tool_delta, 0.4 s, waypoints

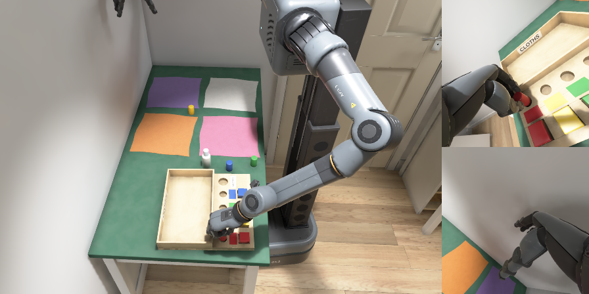R -288 524 1154, 0 100 0, -100 0 -10, 96, tips 17 -13 122, 29 106 123, 6 107 125, -18 107 121. L 5 978 567, 2 100 0, 100 -2 0, 18, tips 16 -27 124, 25 -64 126, 6 -60 124, -13 -41 60. Base. Camera 1051, 0 72 69, 100 0 0

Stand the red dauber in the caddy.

R500500500 L501500507500500500485t501494499i500505499m500501500r500499499 B500500500
